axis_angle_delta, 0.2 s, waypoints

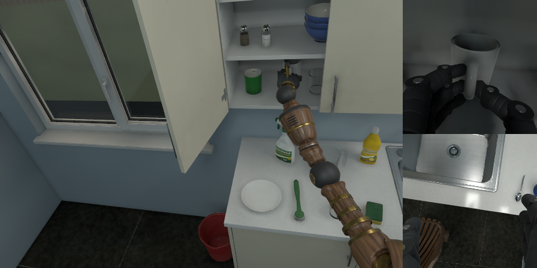R 419 -370 1253, 41 1 -91, 22 -97 9, 126, tips 0 -75 145, 23 74 147, 0 74 147, -23 74 147. L 893 535 1435, 98 -3 -21, -3 -100 0, 5, tips 0 12 145, 23 -12 146, 0 -10 146, -23 -12 146. Camera -411 510 2221, 72 28 -64, 23 -96 -15

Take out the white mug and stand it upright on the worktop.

right position: 0.0 0.0 0.0; rotation: 0.70 -0.71 -0.10 0.1
left position: 0.0 -0.2 0.0; rotation: 0.21 -0.06 -0.98 0.2; gripper: 0.0; thumb: 0.0 -0.8 -0.3; index: 0.0 0.4 -0.2; middle: 0.0 0.5 -0.2; ring: 0.0 0.6 -0.2
